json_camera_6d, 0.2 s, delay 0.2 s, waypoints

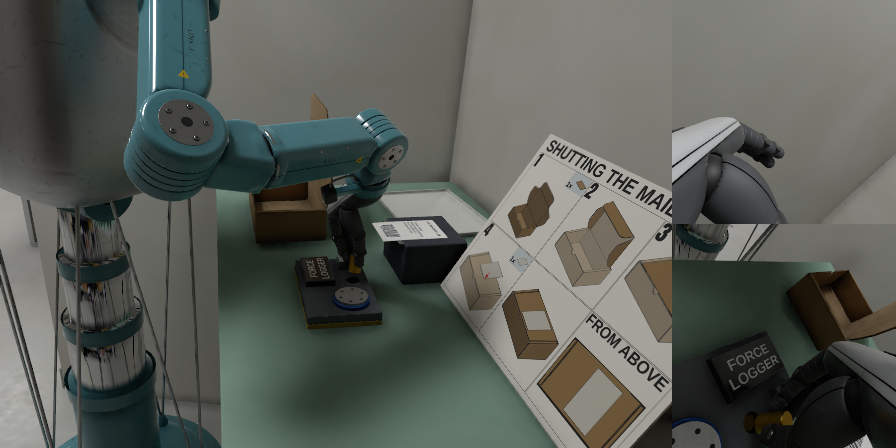R 30 54 909, 18 93 31, -45 -20 87, 12, tips 15 34 124, 21 61 125, 4 62 125. L -397 -322 1305, 95 -2 -30, -25 48 -84, 96, tips 15 12 123, 21 -106 124, 4 -106 125. Base. Camera 476, 4 -91 -40
{"right": {"position": [0.030, 0.054, 0.909], "rotation": [-0.876, 0.294, -0.382, -0.447, -0.199, 0.872], "gripper": 0.012, "thumb": [0.015, 0.034, 0.124], "index": [0.021, 0.061, 0.125], "middle": [0.004, 0.062, 0.125]}, "left": {"position": [-0.397, -0.322, 1.305], "rotation": [-0.164, -0.875, -0.455, -0.252, 0.483, -0.839], "gripper": 0.096, "thumb": [0.015, 0.012, 0.123], "index": [0.021, -0.106, 0.124], "middle": [0.004, -0.106, 0.125]}, "base": [0.000, 0.000, 0.000]}

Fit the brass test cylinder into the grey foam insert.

{"right": {"position": [0.029, 0.058, 0.911], "rotation": [-0.876, 0.295, -0.382, -0.447, -0.197, 0.873], "gripper": 0.000, "thumb": [0.017, 0.052, 0.118], "index": [0.020, 0.049, 0.121], "middle": [0.005, 0.056, 0.123]}, "left": {"position": [-0.397, -0.323, 1.305], "rotation": [-0.164, -0.875, -0.455, -0.252, 0.483, -0.839], "gripper": 0.096, "thumb": [0.015, 0.012, 0.123], "index": [0.021, -0.106, 0.124], "middle": [0.004, -0.106, 0.125]}, "base": [0.000, 0.000, 0.000]}
